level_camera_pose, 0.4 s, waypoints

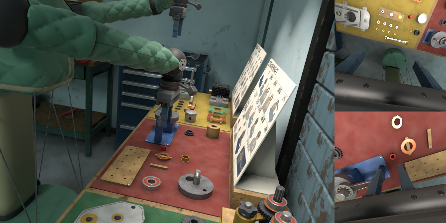R 34 370 900, 0 100 0, -31 0 -95, 33. L 59 113 1375, 0 100 0, -20 0 -98, 110. Base. Camera 475, 4 35 94, 99 -11 0
R509592475500600500469500405033 L515528594500600500480500402110 B500500500

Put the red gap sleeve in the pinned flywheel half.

R509615473500600499463499407033
